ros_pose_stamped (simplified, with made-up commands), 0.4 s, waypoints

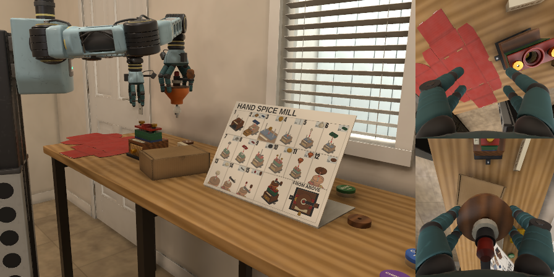R 475 -112 302, 0 0 -100, 92 39 0, 76, tips 19 -45 131, 19 47 131, -19 47 131, -19 -45 131. L 380 225 218, 2 3 -100, -1 -100 -3, 70, tips 19 43 131, 19 -43 131, -19 -42 131, -19 43 131. Base. Camera 148 -1403 406, 32 92 -21, 95 -33 1
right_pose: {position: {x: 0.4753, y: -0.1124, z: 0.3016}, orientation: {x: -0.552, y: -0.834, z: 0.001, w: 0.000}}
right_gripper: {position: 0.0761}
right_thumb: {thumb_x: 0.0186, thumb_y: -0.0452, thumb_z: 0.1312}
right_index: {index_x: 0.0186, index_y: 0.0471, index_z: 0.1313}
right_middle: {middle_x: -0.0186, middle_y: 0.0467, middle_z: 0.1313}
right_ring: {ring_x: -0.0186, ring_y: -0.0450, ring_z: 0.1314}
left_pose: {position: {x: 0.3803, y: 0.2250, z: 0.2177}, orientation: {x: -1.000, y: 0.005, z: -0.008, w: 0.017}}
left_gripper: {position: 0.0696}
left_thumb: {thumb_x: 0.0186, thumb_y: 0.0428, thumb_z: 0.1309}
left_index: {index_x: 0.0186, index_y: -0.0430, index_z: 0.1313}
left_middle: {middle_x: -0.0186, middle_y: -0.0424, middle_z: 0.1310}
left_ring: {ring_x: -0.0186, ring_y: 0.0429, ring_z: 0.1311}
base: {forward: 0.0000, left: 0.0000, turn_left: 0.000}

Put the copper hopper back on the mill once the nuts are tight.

right_pose: {position: {x: 0.4363, y: 0.0003, z: 0.3024}, orientation: {x: -0.552, y: -0.834, z: 0.000, w: 0.001}}
right_gripper: {position: 0.0614}
right_thumb: {thumb_x: 0.0177, thumb_y: -0.0167, thumb_z: 0.1280}
right_index: {index_x: 0.0266, index_y: 0.0051, index_z: 0.1223}
right_middle: {middle_x: -0.0106, middle_y: 0.0037, middle_z: 0.1223}
right_ring: {ring_x: -0.0166, ring_y: -0.0050, ring_z: 0.1224}
left_pose: {position: {x: 0.3740, y: 0.2572, z: 0.2346}, orientation: {x: -0.901, y: -0.433, z: -0.008, w: 0.006}}
left_gripper: {position: 0.0703}
left_thumb: {thumb_x: 0.0186, thumb_y: 0.0436, thumb_z: 0.1305}
left_index: {index_x: 0.0186, index_y: -0.0433, index_z: 0.1313}
left_middle: {middle_x: -0.0186, middle_y: -0.0421, middle_z: 0.1305}
left_ring: {ring_x: -0.0186, ring_y: 0.0425, ring_z: 0.1309}
base: {forward: 0.0000, left: -0.0001, turn_left: 0.000}
